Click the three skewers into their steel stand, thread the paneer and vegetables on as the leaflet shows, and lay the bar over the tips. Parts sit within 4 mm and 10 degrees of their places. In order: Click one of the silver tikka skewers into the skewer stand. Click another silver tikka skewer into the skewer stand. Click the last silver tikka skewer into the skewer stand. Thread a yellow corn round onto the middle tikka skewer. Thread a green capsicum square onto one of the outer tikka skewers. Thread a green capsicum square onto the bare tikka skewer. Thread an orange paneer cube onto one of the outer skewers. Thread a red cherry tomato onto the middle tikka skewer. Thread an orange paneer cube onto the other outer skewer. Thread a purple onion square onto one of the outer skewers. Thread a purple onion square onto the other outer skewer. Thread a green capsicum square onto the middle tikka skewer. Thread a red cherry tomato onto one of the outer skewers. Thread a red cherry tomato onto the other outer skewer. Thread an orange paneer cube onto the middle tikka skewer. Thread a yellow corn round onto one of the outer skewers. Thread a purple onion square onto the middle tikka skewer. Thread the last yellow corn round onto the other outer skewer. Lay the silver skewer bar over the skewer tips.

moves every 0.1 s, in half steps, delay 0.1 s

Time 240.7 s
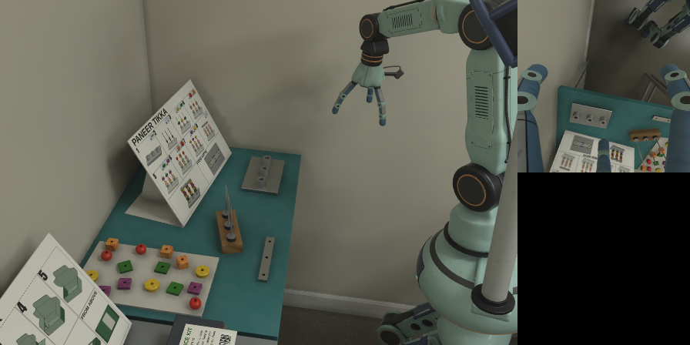C535 R579671582500600500458500409142t500418647i571541647m429541647e621578512

hold
B503501500
B511505501
B521510502
B532515502
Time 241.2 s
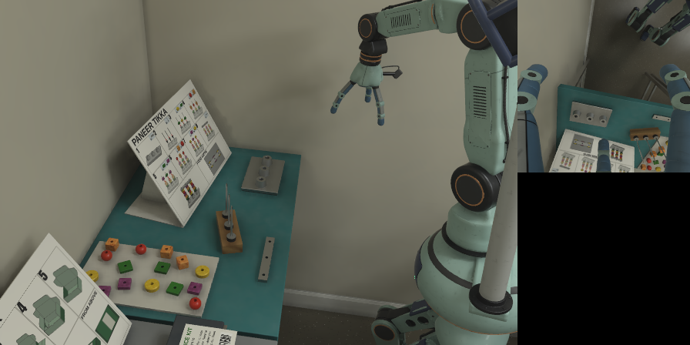C535 R577670582500600500458500409142t500418647i571541647m429541647e619578512

B541519502
B549522503
B554524504
B557526505
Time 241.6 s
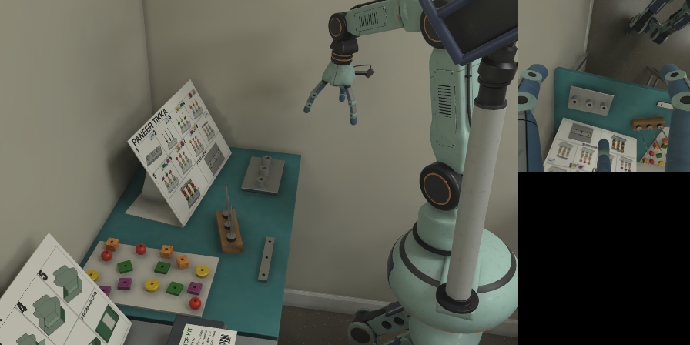C535 R555671582500600500459500409142t500418647i571541647m429541647e600578511

B559527504
B558526504
B554525504
B549523504
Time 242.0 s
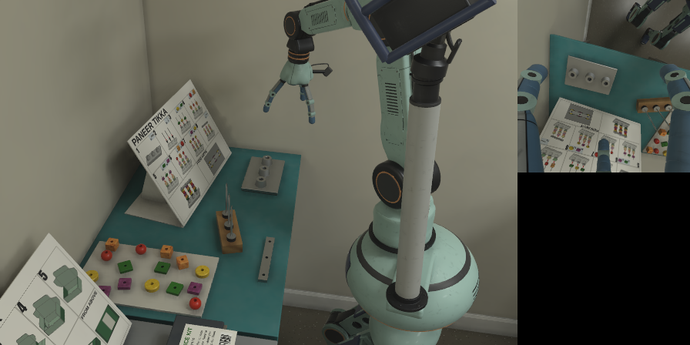C535 R524671581501600500460500408142t500418647i571541647m429541647e571578511

B543520503
B536516502
B526512502
B516507501
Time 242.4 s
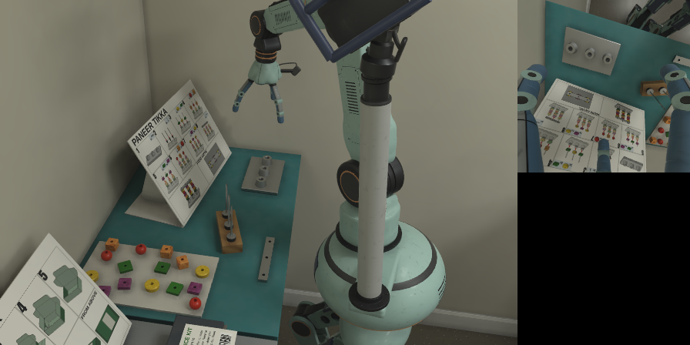C535 R504671580501600500461500408142t500418647i571541647m429541647e550578511

B506502500
hold
hold
hold
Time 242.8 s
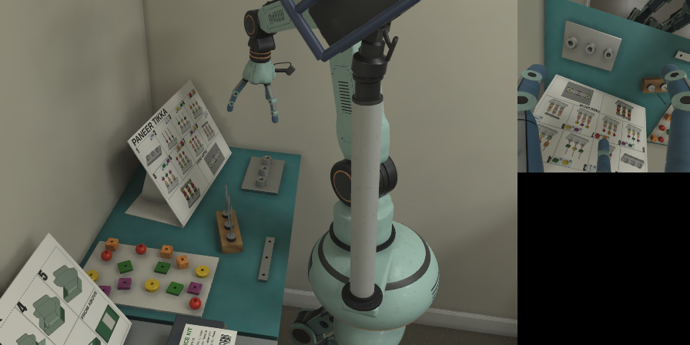C535 R502671580500600500461500408142t500418647i571541647m429541647e545578511

hold
hold
hold
R499502498t500501500i499500500m501500500
R494508487t500512500i490494500m510494500
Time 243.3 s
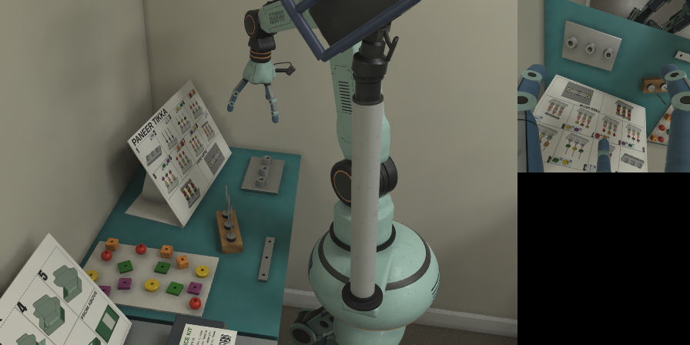C535 R502671580500600500461500408142t500418647i571541647m429541647e545578511

R489514471500498500500
R482524452500496500500t500510499i491495499m509495499
R474534436500494500500t500507499i491495499m509495499
R469540425500492500500t500506500i490495500m510495500
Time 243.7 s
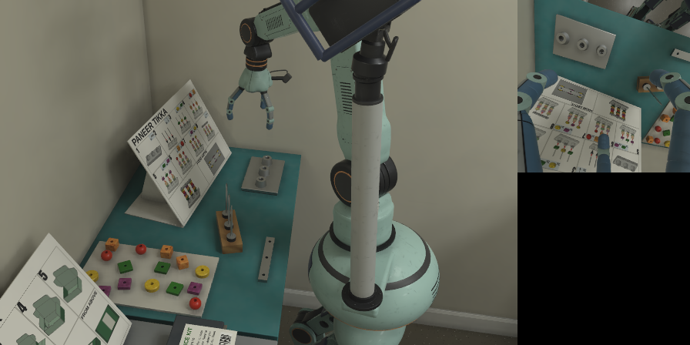C535 R498675572501600500463500407122t500431647i559534647m441534647e546578508

R468544419500492500500t500505500i490494500m510494500
R467546414499494503500t500506500i489494500m511494500
R466544415499494503500t500507500i490494500m510494500
R466544415498492501500t500508500i490494500m510494500
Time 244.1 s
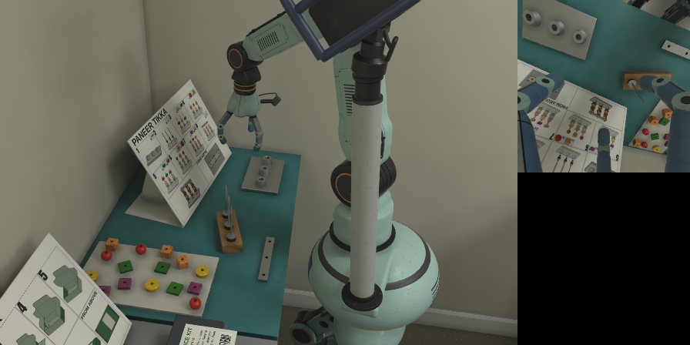C535 R491685554500600500468501405097t500439646i547527647m453527647e547577504

R467544417498492501500t500509500i490494500m510494500
R468542423498494501500t500509500i490494500m510494500
R473536434498494501500t500509500i490494500m510494500
R482526452t500511500i490494500m510494500
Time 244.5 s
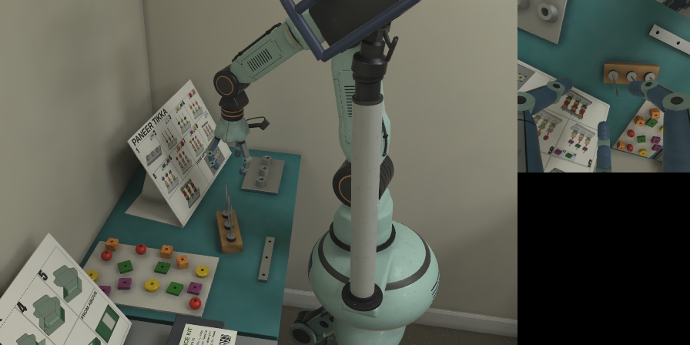C535 R484694536501600501474501404072t500450646i535520647m465520647e545577503

R488516470498498501500t500512500i489494500m511494500
R495508484t500512500i489494500m511494500
R498502497t500512500i489494500m511494500
Rt500512500i495497500m505497500
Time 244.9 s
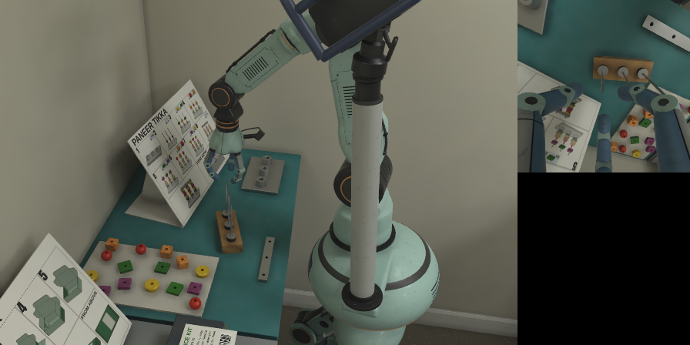C535 R482697530500600500475500403043t500464647i523513647m477513647e543578503

Rt500512500i495497500m505497500
Rt500506500i498499499m502499499
Rt500506497i488493495m512493495
Rt500505500i499499500m501499500
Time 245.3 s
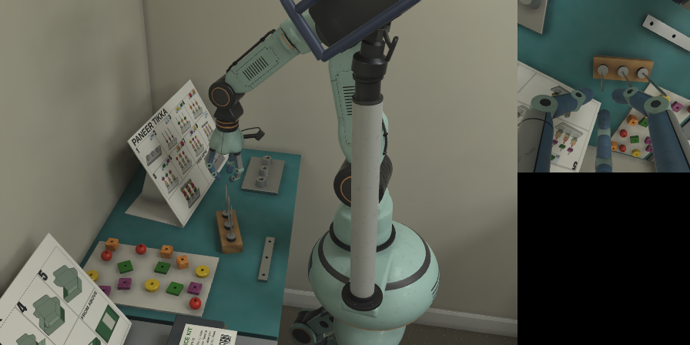C535 R482697530500600500475500403026t500476647i517510646m483510646e543578503

R500506500t500507498i493496497m507496497
R499526503t500512496i488493493m512493493
R499546503t500499500i501500500m499500500
R499560503t500496503i508504504m492504504
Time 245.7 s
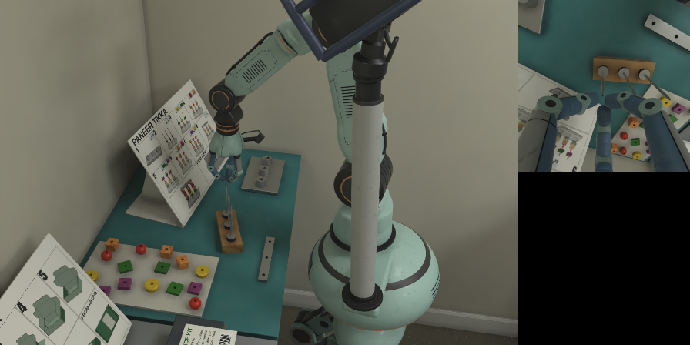C535 R482701531500600500475500403003t500487643i507504642m493504642e541578504

R498568501t500494503i507505504m493505504
R500568500t500501500i499500500m501500500
R500564500t500504500i499500501m501500501
R500546500t500502499i498499499m502499499
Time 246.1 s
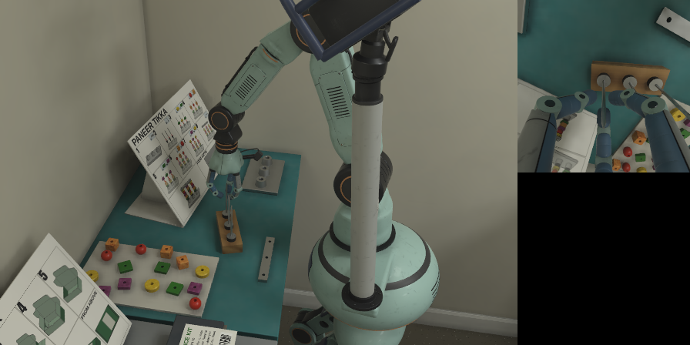C535 R482716531501600500475500403015t500482646i513507645m487507645e531582509

R502528499t500505498i495497497m505497497
R502512499t500501500i499500500m501499500
Rt500503499i496498499m504498499
Rt500503499i496498499m504498499
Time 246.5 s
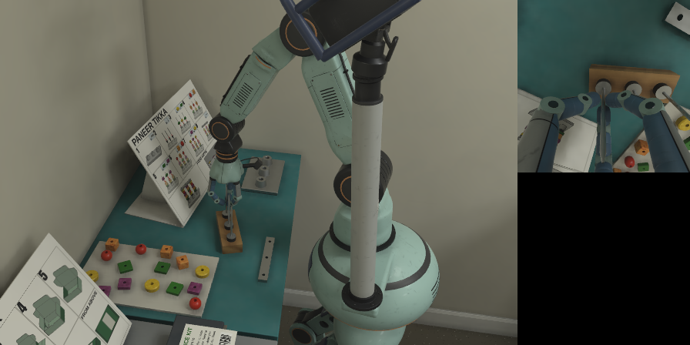C535 R482721531500600500475500403009t500486645i510506644m490506644e525585511

Rt500502502i499499502m501500502
hold
Rt500501502i500500502m500500502
Rt500505500i497498501m503498501
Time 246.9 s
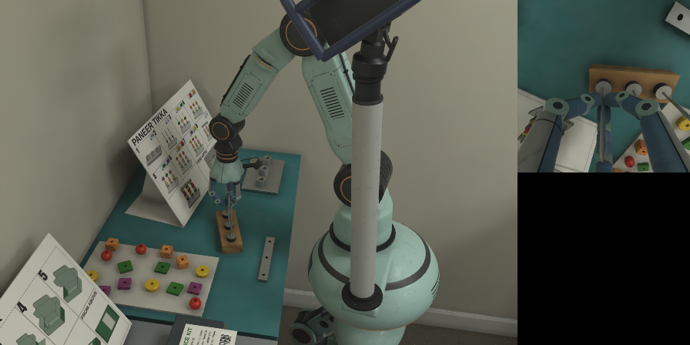C535 R482721531500600500475500403006t500488647i509505646m491505646e525585511

Rt500505500i496498500m504498500
Ri498499500m504497500
Rt500503498i496498497m504498497
Rt500506496i492495495m508495495
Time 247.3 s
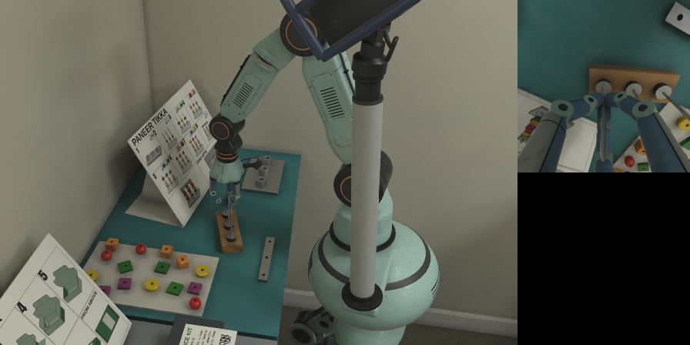C535 R482721531500600500475500403002t500491648i508505648m493504648e526585511

Rt500507496i491494494m508495494
hold
hold
R500494500i492495495
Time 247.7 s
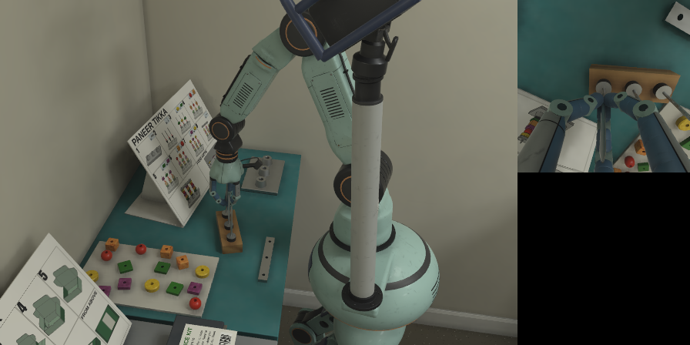C535 R482721531500600500475500403000t500491647i507504646m494504646e525585511

R500486500
R500470500
R501456502
R505456511
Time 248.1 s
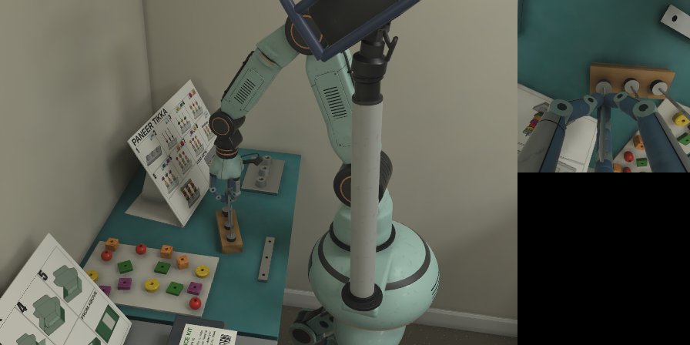C535 R482716531500600500475500403000t500491647i507504646m494504646e528584510

R509464525500502500500
R519474549500508500500
R530482573500512500500
R535490589500514500500
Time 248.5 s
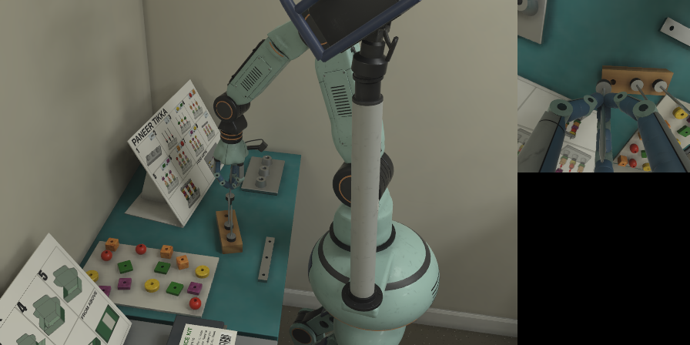C535 R485709539500600500471500404000t500491647i507504646m494504646e535581509

R535496594502516499500
R536500595502516499500
R537502597502516499500
R540502598502516499500
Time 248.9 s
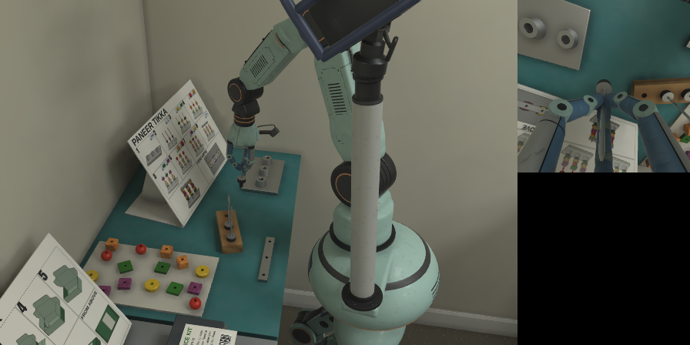C535 R493708559499600500460499408000t500491647i507504646m494504646e535582515

R540504598502516499500
R537506597502516499500
R537508597502516499500
R537508597502516499500
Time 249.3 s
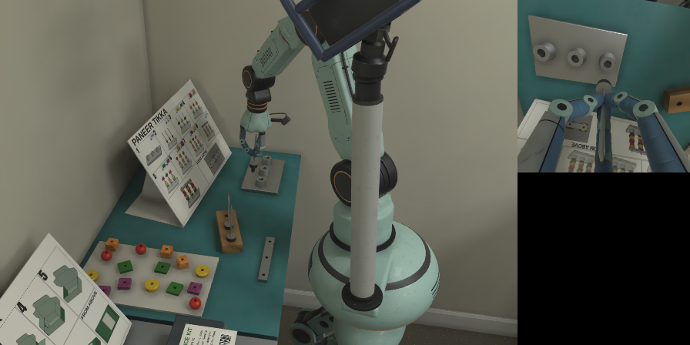C535 R502709581499600499449499414000t500491647i507504646m494504646e535586525

R536508595502516499500
R534508587502514499500
R531506575502512499500
R522504554502510499500
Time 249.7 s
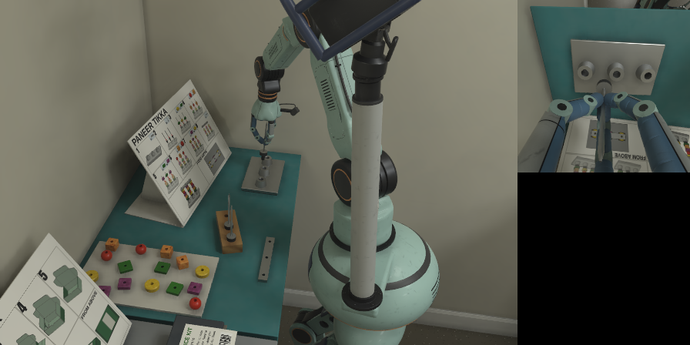C535 R509711601500600499440499420000t500491647i507504646m494504646e535591538

R513502536502506499500
R506500517t500507496i493494495m507496496
hold
hold
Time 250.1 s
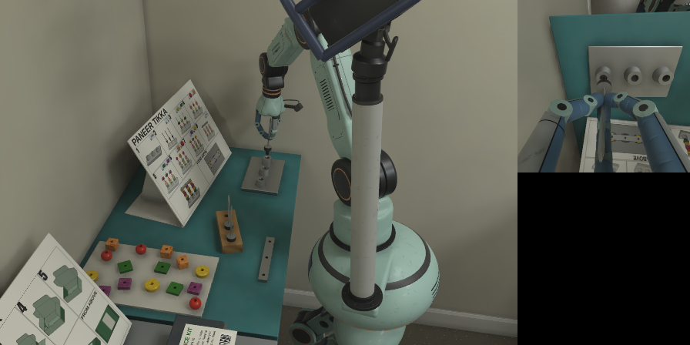C535 R512711608500600500437500423000t500491647i507504646m494504646e535594543

hold
R501512502
R501522502
R501524502
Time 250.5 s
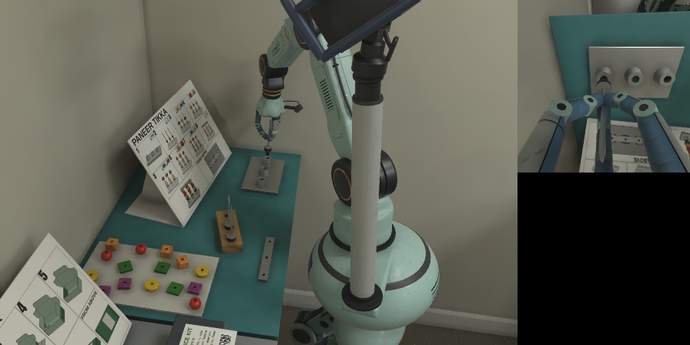C535 R512713608500600500437500422000t500491646i507504646m494504646e535595543

R500522500
R499522498
R499522498
R497520499
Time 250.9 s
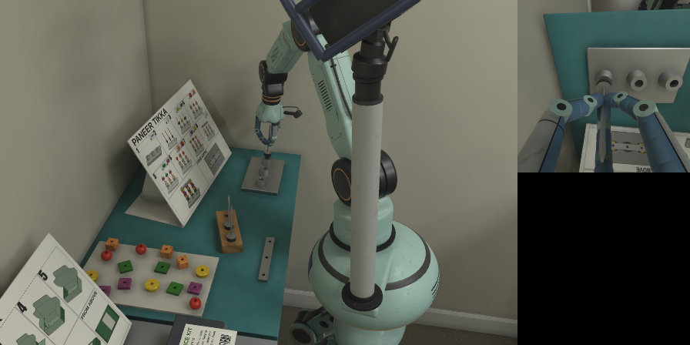C535 R512718608500600500437500422000t500491646i507504646m494504646e534597546

R498518501
R498512501
hold
R502500499
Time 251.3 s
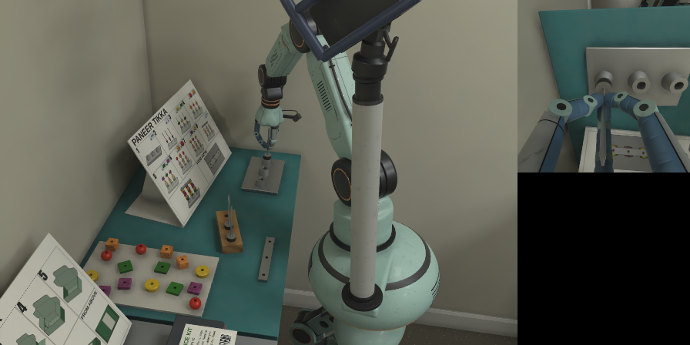C535 R512720608500600500437500422000t500491646i507504646m494504646e533598547

R502492499
R500492500
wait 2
R500496500t500504498i496497498m503498498
R500498500t500501500i499500500m501500500
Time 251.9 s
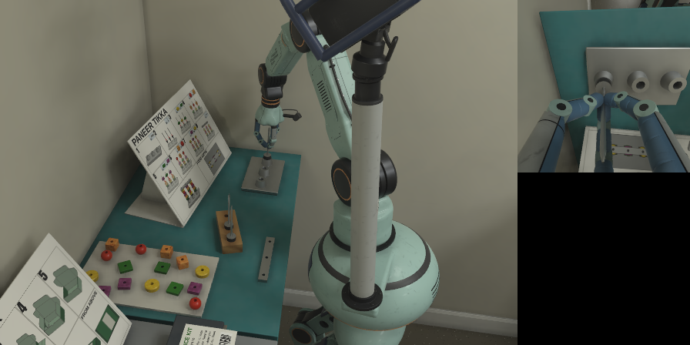C535 R512720608500600500437500422002t500491646i508504647m493504646e533598547

Rt500498500i502501500m498501500
R500494500t500496500i504502500m496502500
R500484500t500490499i508505499m491505499
R502472499t500492500
R502450499i505503500m494503500
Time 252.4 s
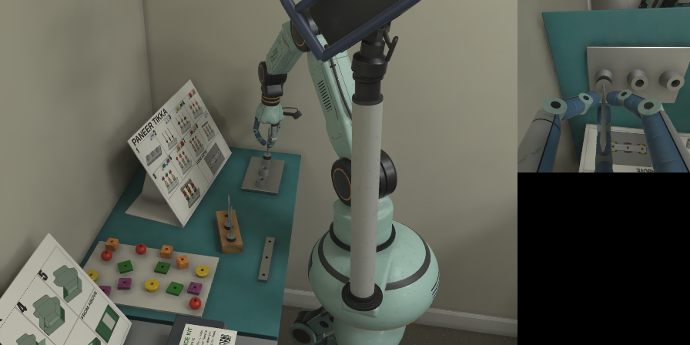C535 R512717608500600500437500422014t500484646i513507646m488507646e534597546

R501430497
R499418494
R495414489500496500500
R491434470500494500500
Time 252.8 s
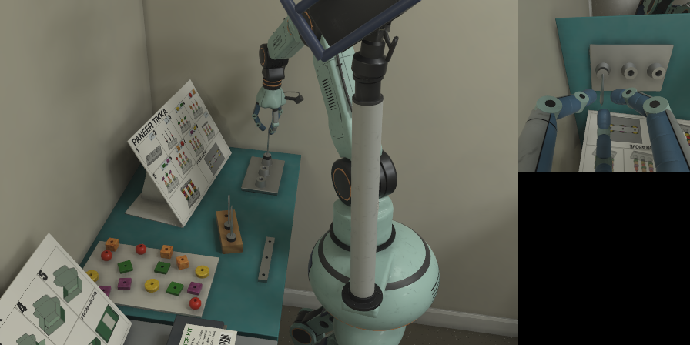C535 R512701607500600500437500422022t500481647i516509646m484509646e537591539

R485458450498492501500
R477484429498488501500
R471500409499486498500
R469508401499488498500
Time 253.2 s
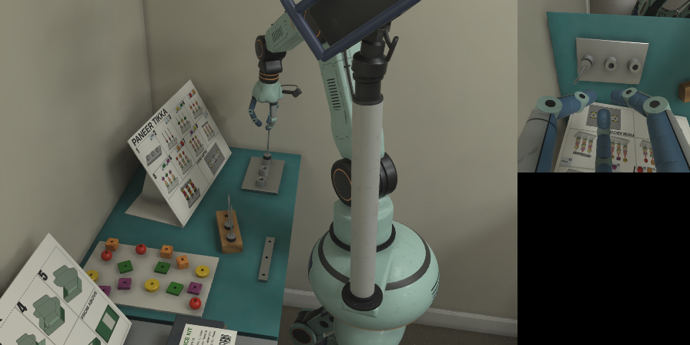C535 R508694594500600500443500418022t500481647i516509646m484509646e539585528

R469512399498488501500
R469512399498486501500
R469512399498486501500
R469512401498486501500
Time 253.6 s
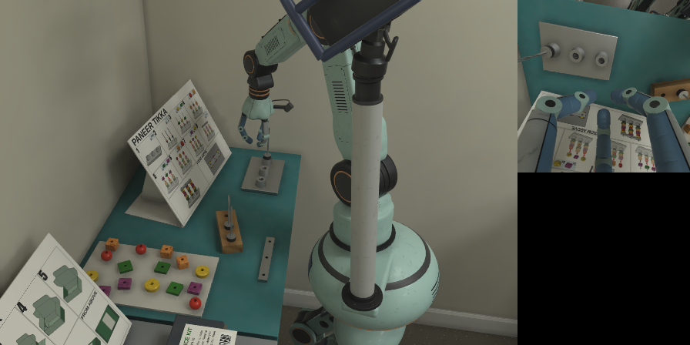C535 R501696572500600501452501412022t500481647i516509646m484509646e541581516

R468510400498486501500
R469508399497486499500
R469508399497486499500
R468506400498486501500
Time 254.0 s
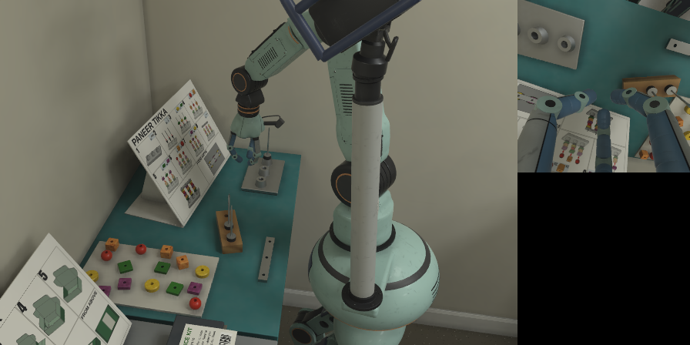C535 R494698550500600501462501408022t500481647i516509646m484509646e544578507

R468504400498486501500
R470504403498488501500
R472502414498488501500
R479500433497490499500
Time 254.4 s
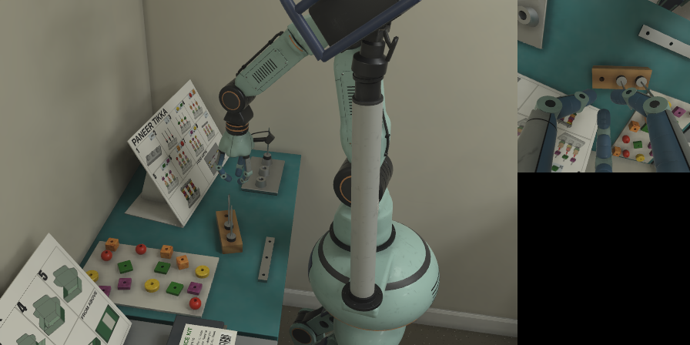C535 R487699528500600501471501404022t500481647i516509646m484509646e546577502

R485500453497494499500
R490502473
R496502486498498501500
R499500494
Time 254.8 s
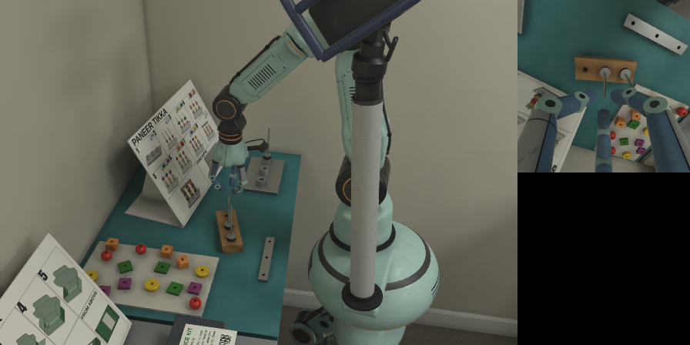C535 R484699519500600501475501403022t500481647i516509646m484509646e546577501

hold
hold
hold
R498516501
R498534501
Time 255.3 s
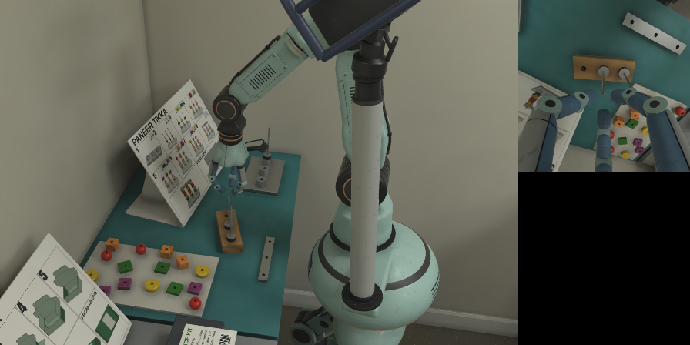C535 R484699519500600500476500403022t500481647i516509646m484509646e546577501

R498552501
R498562501t500501500
R500566500t500504498i496498498m504498498
R500564500t500504500i497498500m503498500
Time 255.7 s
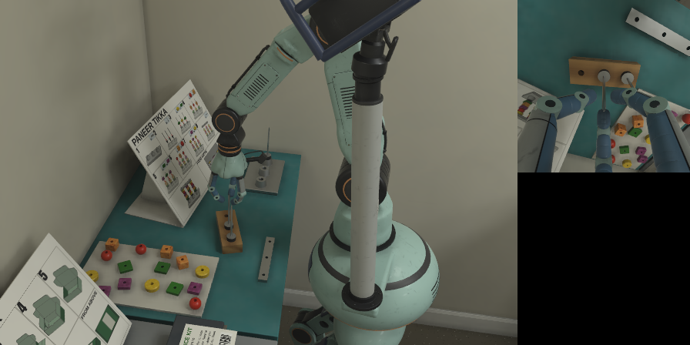C535 R484710519500600500476500403022t500481647i516509646m484509646e537579504

R500550500t500502499i497499499m502499499
R500532500t500504499i495497498m505497498
Rt500501500i499500500m500500501
R500502500t500503499i497498499m503498499
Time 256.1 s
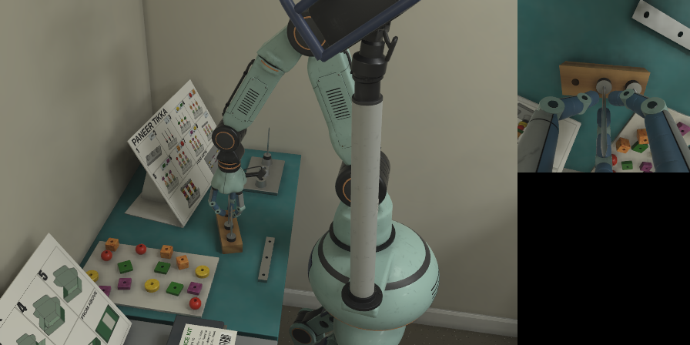C535 R484721519500600500476500403013t500485645i512507645m487507645e528583506

Rt500499501i502501502m498501502
Rt500501500i499499500m501499500
R500500500t500502502i499499502m501499502
Rt500503501i498499501m503499501
Rt500504501i497498501m503498501
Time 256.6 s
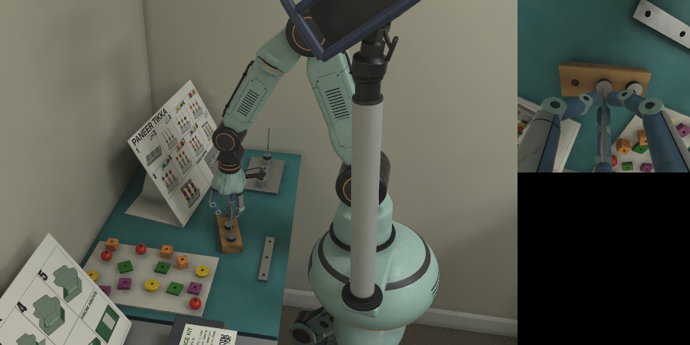C535 R484721519500600500476500403010t500487646i511506646m488506646e528583506

Rt500505500i496498500m505497500
Rt500506500i495497500m505497500
Rt500501500i499500500m505497500
Rt500503498i495497497m504498497
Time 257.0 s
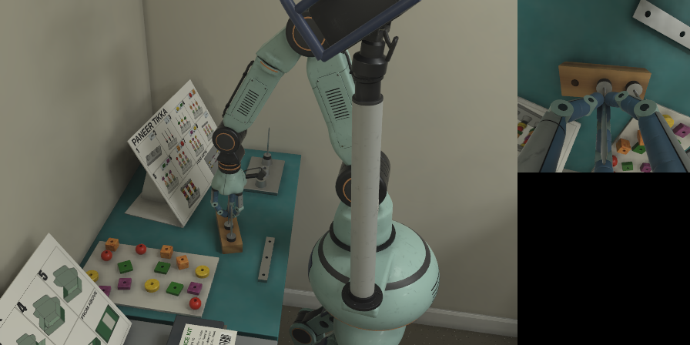C535 R484721519500600500476500403003t500492647i508505647m492504647e528583506

Rt500507496i491495494m508496494
Rt500506496i493495495m506497495
Rt500505497i494496496
Rm505497497
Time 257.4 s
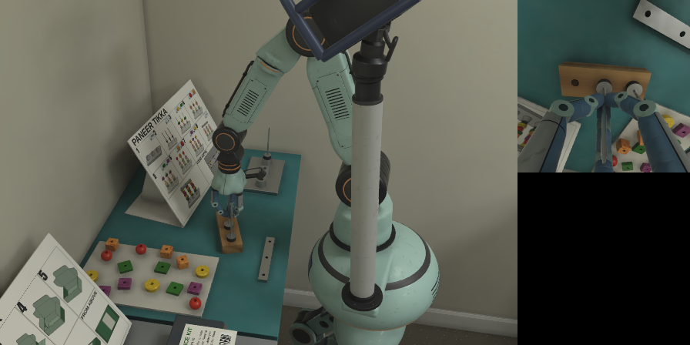C535 R484721519500600500476500403000t500492647i508505647m493504646e528583506

hold
hold
R500494500
R500484500
